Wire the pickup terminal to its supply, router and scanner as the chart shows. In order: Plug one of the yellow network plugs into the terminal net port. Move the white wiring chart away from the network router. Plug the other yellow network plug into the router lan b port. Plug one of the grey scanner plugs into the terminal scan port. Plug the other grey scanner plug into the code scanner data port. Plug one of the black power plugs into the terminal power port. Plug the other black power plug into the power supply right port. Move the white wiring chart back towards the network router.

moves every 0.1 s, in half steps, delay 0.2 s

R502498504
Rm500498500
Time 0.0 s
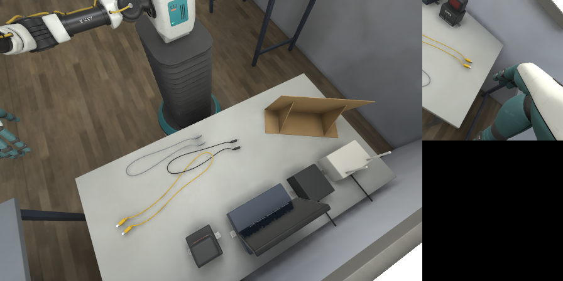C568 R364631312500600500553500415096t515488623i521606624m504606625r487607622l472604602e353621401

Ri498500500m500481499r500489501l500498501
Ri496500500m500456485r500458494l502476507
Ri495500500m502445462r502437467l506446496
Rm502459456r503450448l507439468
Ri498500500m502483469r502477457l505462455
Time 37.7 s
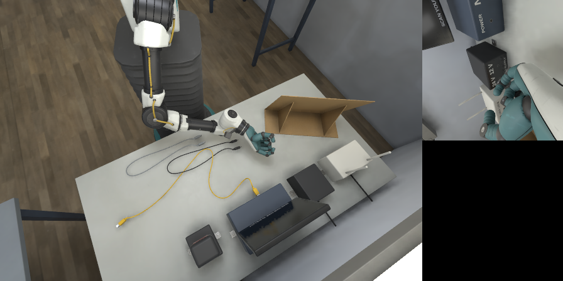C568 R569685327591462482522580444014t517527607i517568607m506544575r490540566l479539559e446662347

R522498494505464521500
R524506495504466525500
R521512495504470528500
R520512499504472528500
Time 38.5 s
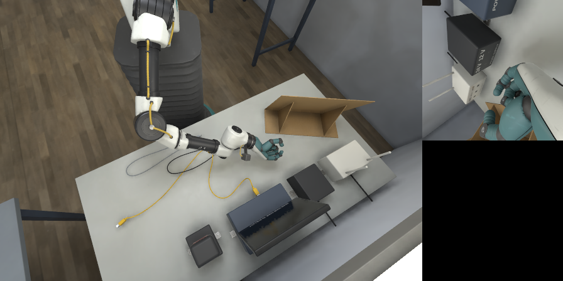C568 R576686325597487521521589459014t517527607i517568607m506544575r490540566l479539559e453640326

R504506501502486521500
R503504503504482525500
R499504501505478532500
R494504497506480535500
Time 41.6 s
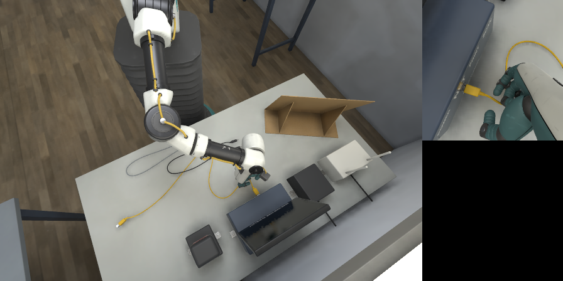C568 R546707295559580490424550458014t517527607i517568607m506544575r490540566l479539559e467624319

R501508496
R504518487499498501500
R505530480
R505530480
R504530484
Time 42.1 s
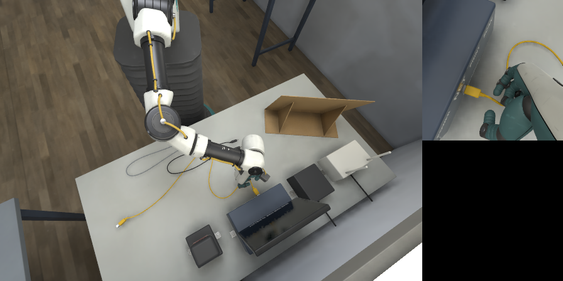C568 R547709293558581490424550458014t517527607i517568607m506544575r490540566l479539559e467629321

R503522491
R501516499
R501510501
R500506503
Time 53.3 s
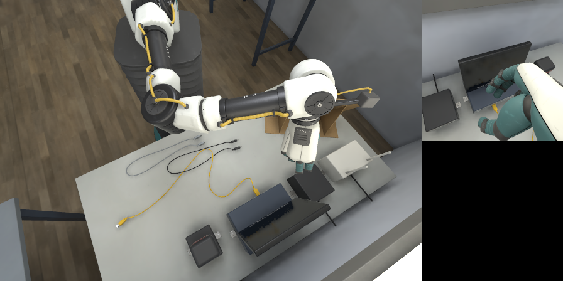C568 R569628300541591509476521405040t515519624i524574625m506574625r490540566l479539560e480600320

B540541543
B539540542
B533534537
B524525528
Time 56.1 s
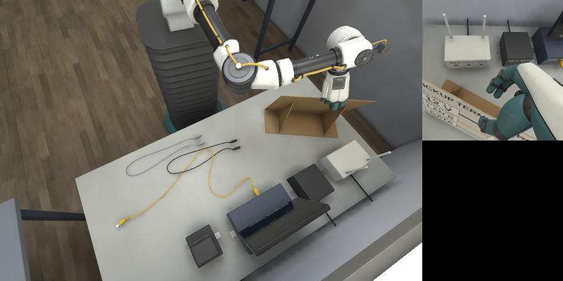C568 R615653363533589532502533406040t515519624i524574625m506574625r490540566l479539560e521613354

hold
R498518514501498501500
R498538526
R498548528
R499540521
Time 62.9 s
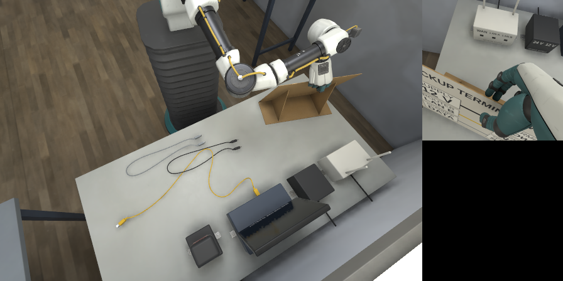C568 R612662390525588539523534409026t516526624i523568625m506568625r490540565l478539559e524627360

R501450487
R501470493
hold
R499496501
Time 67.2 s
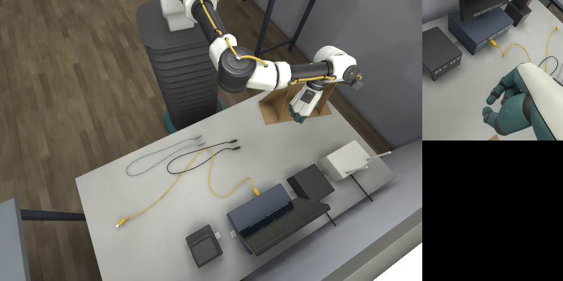C568 R587668345525597496431515430005t515532623i516560624m506543573r490540565l479539559e517606351

R448536465490540507500
R446534467490540507500
R446534467492540506500i500501500
R444534467492542506500
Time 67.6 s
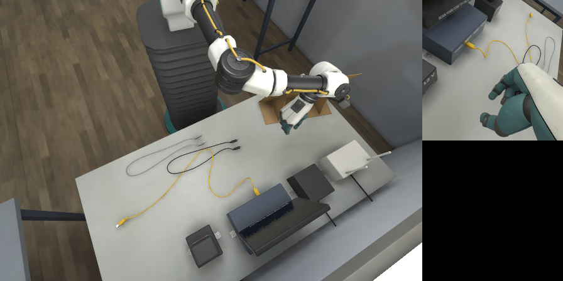C568 R578675337518597486414508450013t515526625i515566625m506543574r490540566l479539559e516608351

R442532468492542506500
R442532471492542509500
R442530474492542509500
R447528478492540509500
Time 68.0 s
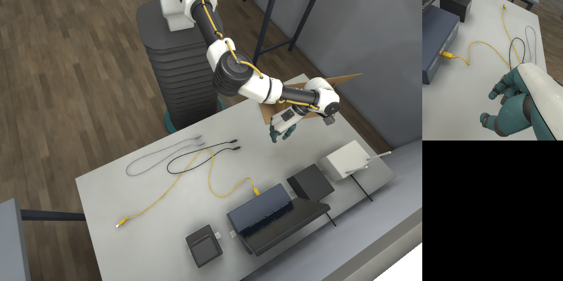C568 R567682330509597477403503475014t515526625i515567625m506543574r490540566l479539559e515610351

R453520483492532506500
R464514489493524504500
R477504495496514504500
hold
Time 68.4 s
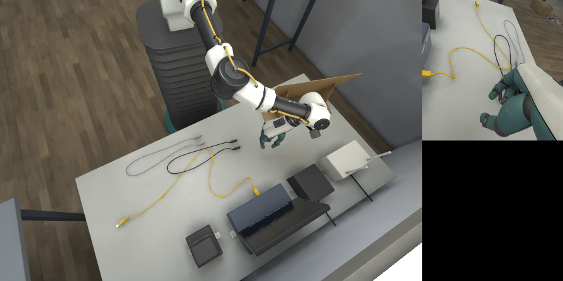C568 R558687326499596471400498497014t515526625i515567625m506543574r490540566l479539559e513614351

hold
hold
hold
B498498498
B494496495
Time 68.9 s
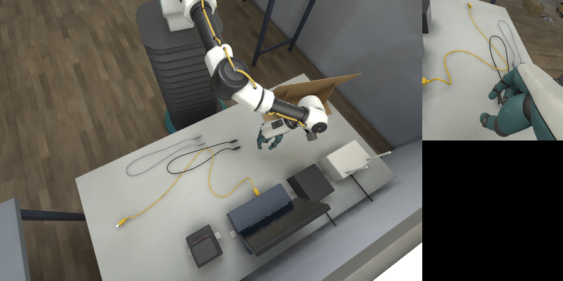C568 R557687325496596471400496500014t515526625i515567625m506543574r490540566l479539559e513615352

B489493490
B485490486
R493496499 B480486483
B476484480
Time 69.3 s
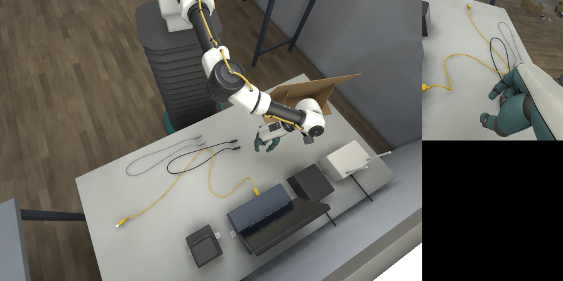C568 R551687320496596471400496502014t515526625i515567625m506543574r490540566l479539559e507616347

B473482476
B470480473
B467478471
B465476469
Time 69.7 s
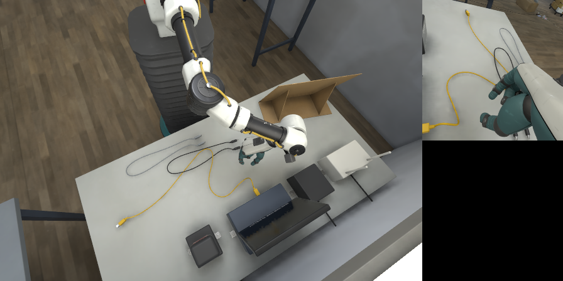C568 R535687307494596471400496508014t515526625i515567625m506543574r490540566l479539559e496616339

B463475467
B462475467
B462475467
R497494506499500499500 B462475466
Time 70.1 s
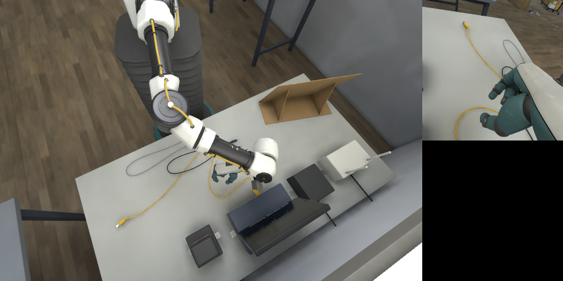C568 R505688286491596472402496518014t515526625i515567625m506543574r490540566l479539559e467615320

B463476467
B464476468
B466477470
B468479472
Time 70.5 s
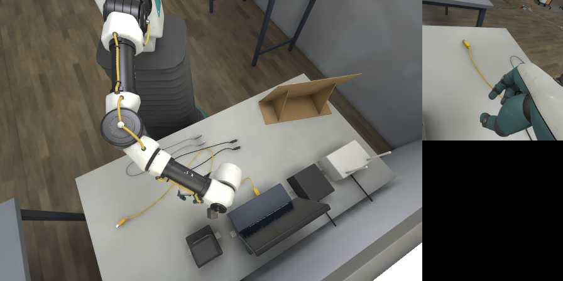C568 R475687270489596473404497527014t515526625i515567625m506543574r490540566l479539559e440615307

B471481474
B474483477
B478485480
B482487484
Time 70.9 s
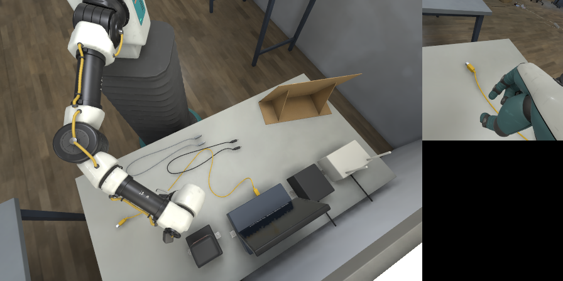C568 R450687259487596474406497534014t515526625i515567625m506543574r490540566l479539559e418615299

B486490488
B490494492
B495497495
R502496504
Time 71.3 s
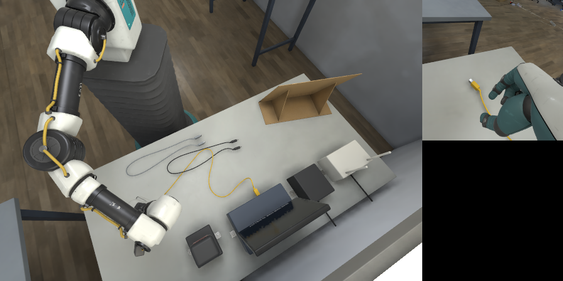C568 R438687255486596474407497538014t515526625i515567625m506543574r490540566l479539559e408615296

hold
hold
hold
hold
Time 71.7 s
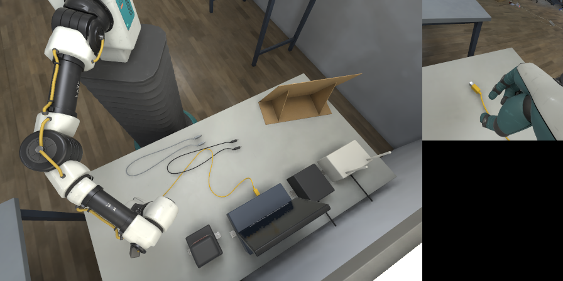C568 R437687254486596474408497538014t515526625i515567625m506543574r490540566l479539559e406615295

hold
hold
hold
R499498504
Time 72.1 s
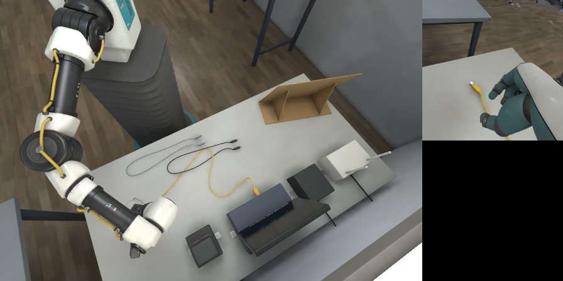C568 R436687254486596474408497538014t515526625i515567625m506543574r490540566l479539559e406615295

R499508504e501516501
R497524503e503532500
R500544503e503552503
R500550503e504556501
R500542503e504546498
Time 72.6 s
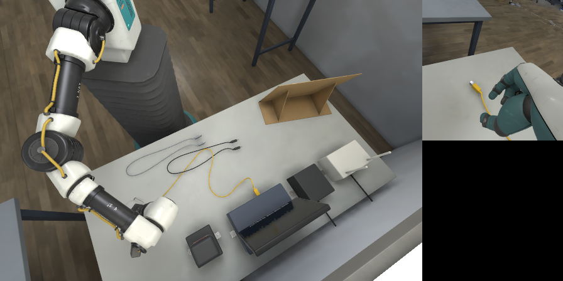C568 R436691254486596474408497538014t515526625i515567625m506543574r490540566l479539559e406620295

R499536501e504538498
R499530501e504532496
R500528503e504528496
R500518503e507508493
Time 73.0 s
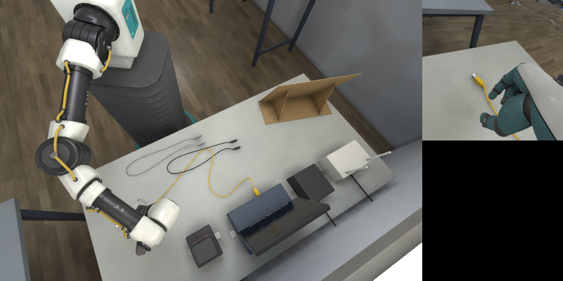C568 R436700254486596474408497538014t515526625i515567625m506543574r490540566l479539559e407627295

hold
hold
hold
hold
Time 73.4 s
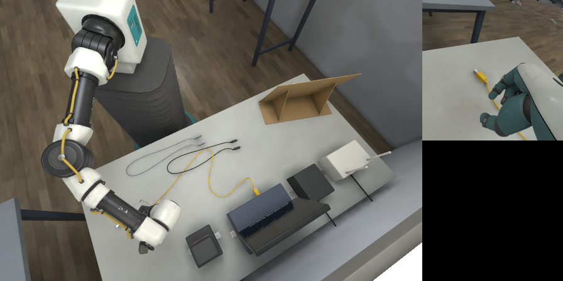C568 R436704254486596474408497538014t515526625i515567625m506543574r490540566l479539559e407628294

hold
R486496501497506503500
R473494497495514506500
R457492496489524509500
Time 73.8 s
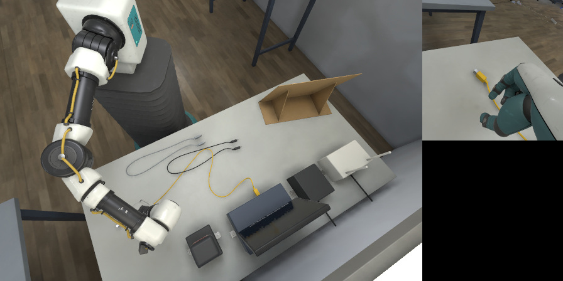C568 R436704254486596474408497538014t515526625i515567625m506543574r490540566l479539559e407627294

R449494496486530512500
R439496501486532515500
R438504508489532515500
R438516516491528513500
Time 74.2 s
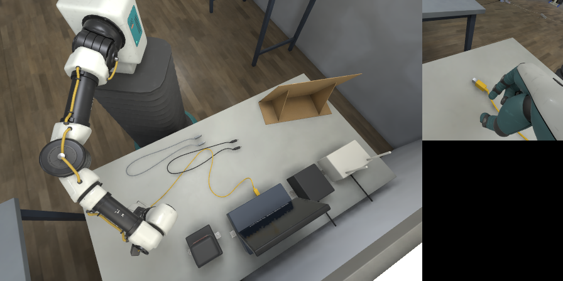C568 R429703252476592471415494553014t515526625i515567625m506543574r490540566l479539559e407625294

R441530525493526510500
R450534527496518507500
R465530522497512503500
R482516516
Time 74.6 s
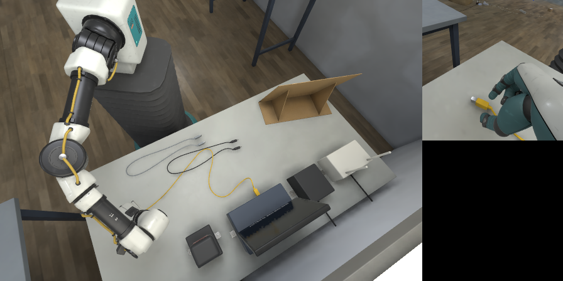C568 R417708255463588471427491567014t515526625i515567625m506543574r490540566l479539559e405627294

hold
R499496504
hold
hold
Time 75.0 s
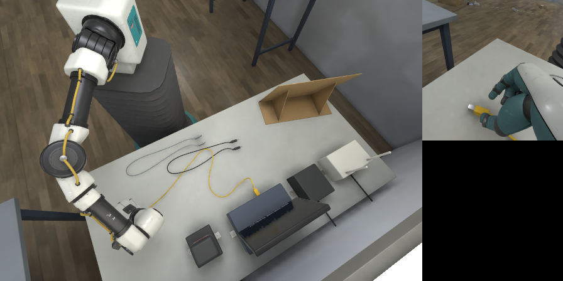C568 R414711257461588472429491570014t515526625i515567625m506543574r490540566l479539559e404628295

hold
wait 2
R497492506
hold
hold
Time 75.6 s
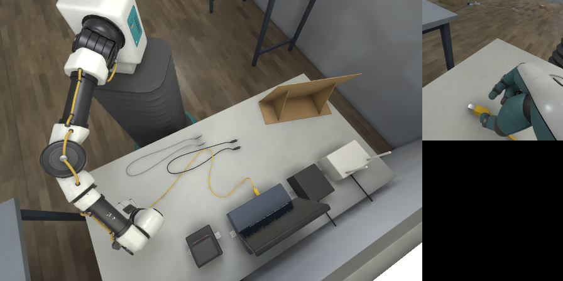C568 R414711257462588472429491570014t515526625i515567625m506543574r490540566l479539559e404628295

hold
hold
R491510497
R486524495500502500500
R487532496
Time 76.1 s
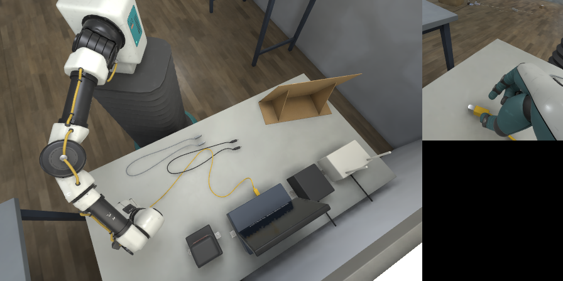C568 R414711257462588472429491570014t515526625i515567625m506543574r490540566l479539559e404628294

R493526499500500500500
R497520503
R500514506
R500506506
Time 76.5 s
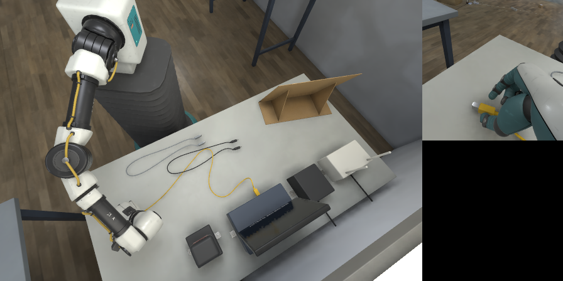C568 R412717256462588473430491570014t515526625i515567625m506543574r490540566l479539559e402638297

R500502503
Rt499499500
Rt499505500i500495500
hold
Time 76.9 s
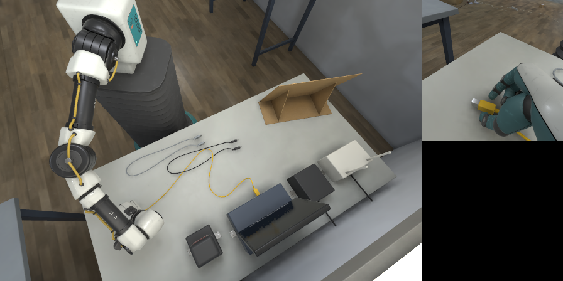C568 R412719256462588472429491570013t516527624i515567625m506543574r490540566l479539559e403639297

Ri501495500
Rt499505500i501494500
Rt498505500i500495500
Rt498506500i500494500
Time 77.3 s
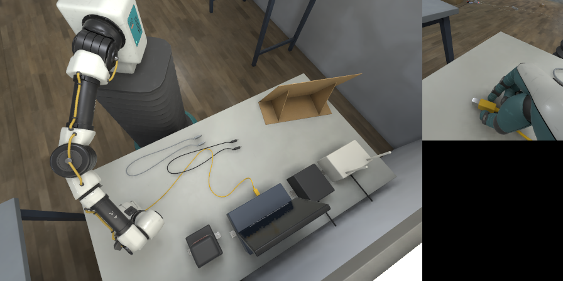C568 R412719256462588472429492570008t517530625i515562626m506543574r490540566l479539559e403639297

Rt498506500i500494500
Rt499505498i501496498
R496500504t499509496i502492496m500500498r500500498l500500498
Rt499512495i502490495m500500497r500500497
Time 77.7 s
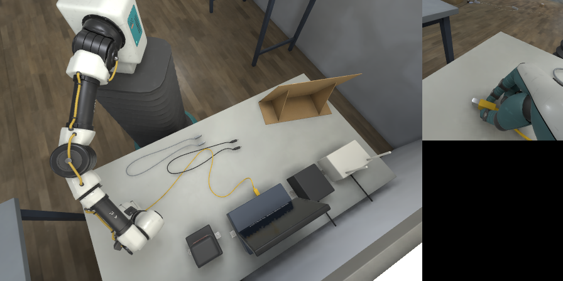C568 R412719256462588472429492570003t517533626i516558627m506543574r490540566l479539559e403639297

Ri501491497m500500497l501500497
Rt499511497m500500497r500500497
Rm500500497r500500497l501501497
Ri502490497m500500497r500500497
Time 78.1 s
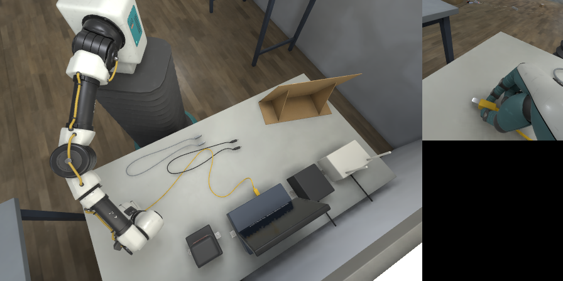C568 R412719256462588472429491570001t517534624i516557625m506544571r490540563l479539557e403639297

hold
Rm500500497r500500497l500500498
R497484503t499515495i502486494m500500497l500500498
R499458501t500517494i503484493m500500497
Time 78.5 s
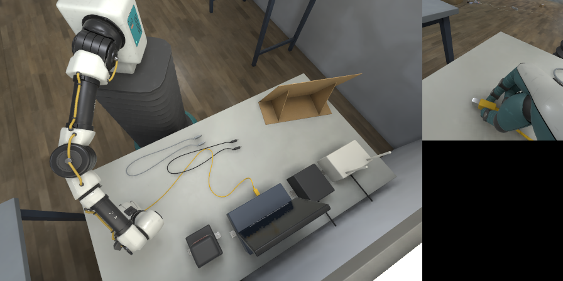C568 R412719256462588472429491570002t517534624i516557626m506544568r490540560l479540554e403639297

R516432501499496501500t500515495i502486495m500500497r499501498l500501499
R544414500496490502500t501510497i501491497m500501498l500501499
R571426512494482497500t501508498i499493498
R589452531494472492500r500502499l500501499
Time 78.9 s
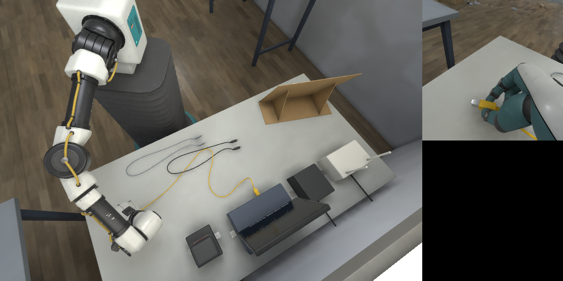C568 R414711255462588471428491569001t515534624i517557625m506544564r490541557l479540552e404628294

R584478548497470492500
R566486553498474493500i501492497
R540490542501482496500
R516490523
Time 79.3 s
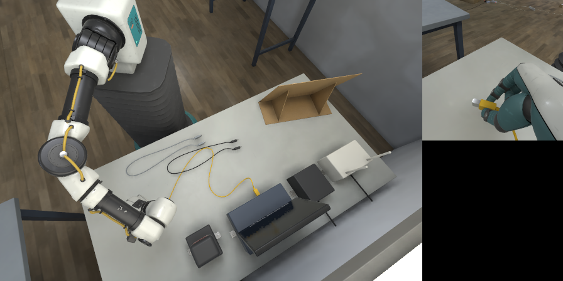C568 R430704260471588463418496556002t516534624i516558626m506545563r490542556l478542551e408623294

hold
Rt502508498
hold
hold
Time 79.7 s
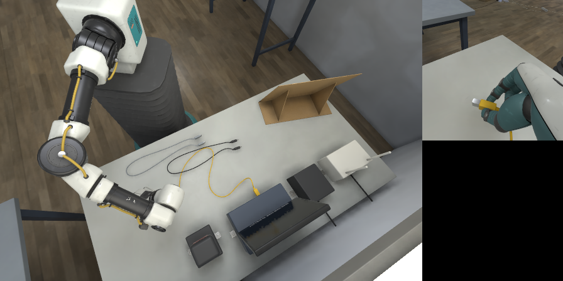C568 R434703264474589461414497551002t516534624i516557625m506545563r490543556l478542551e408622293

hold
R499496501
hold
hold
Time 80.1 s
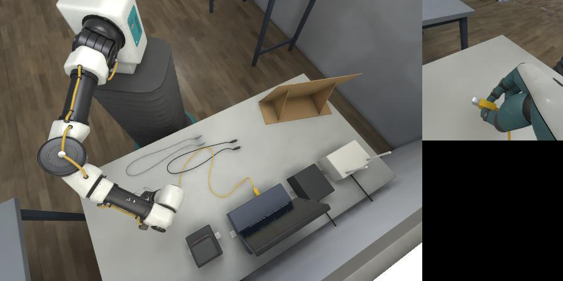C568 R433703264474589462414497551002t517534625i516557625m506545563r490543556l478542551e408622293

hold
hold
B503502500
B509506500
B516511500
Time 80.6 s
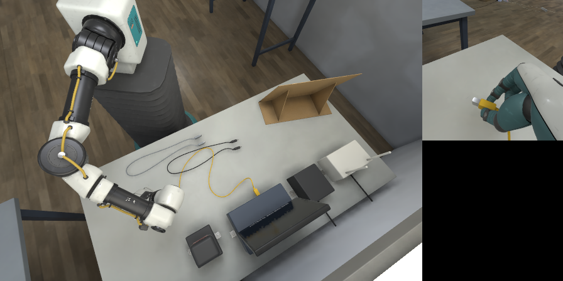C568 R434703264474589462414497551002t517534625i516557625m506545563r490543556l478542551e408623294

B522515500
R504494504 B528520500
B534524499
B539527499
